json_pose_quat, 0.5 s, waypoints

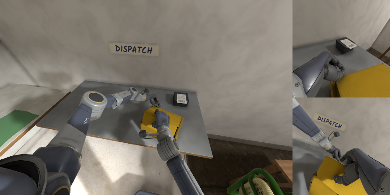R 498 33 177, 53 32 -78, 84 -9 53, 35, tips 15 12 124, 15 81 125, 7 44 74, -10 40 66, -21 39 60. L 676 17 100, -25 -65 -72, -94 35 0, 0, tips 15 -40 123, 19 -51 125, 6 -44 70, -10 -41 62, -21 -39 56. Base. Head 10 42. Camera 116 15 687, 73 13 -67, 17 -98 0
{"right": {"position": [0.498, 0.033, 0.177], "rotation": [0.079, 0.665, 0.670, 0.319], "gripper": 0.035, "thumb": [0.015, 0.012, 0.124], "index": [0.015, 0.081, 0.125], "middle": [0.007, 0.044, 0.074], "ring": [-0.010, 0.040, 0.066], "little": [-0.021, 0.039, 0.060]}, "left": {"position": [0.676, 0.017, 0.100], "rotation": [0.310, 0.528, -0.762, 0.213], "gripper": 0.000, "thumb": [0.015, -0.040, 0.123], "index": [0.019, -0.051, 0.125], "middle": [0.006, -0.044, 0.070], "ring": [-0.010, -0.041, 0.062], "little": [-0.021, -0.039, 0.056]}, "base": [0.000, 0.000, 0.000], "head": [0.175, 0.735]}

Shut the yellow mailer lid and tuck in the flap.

{"right": {"position": [0.509, 0.030, 0.175], "rotation": [0.081, 0.664, 0.671, 0.320], "gripper": 0.023, "thumb": [0.013, 0.014, 0.124], "little": [-0.021, 0.039, 0.059]}, "left": {"position": [0.675, 0.017, 0.098], "thumb": [0.015, -0.043, 0.122], "index": [0.019, -0.052, 0.124], "middle": [0.006, -0.043, 0.068], "little": [-0.022, -0.040, 0.055]}}
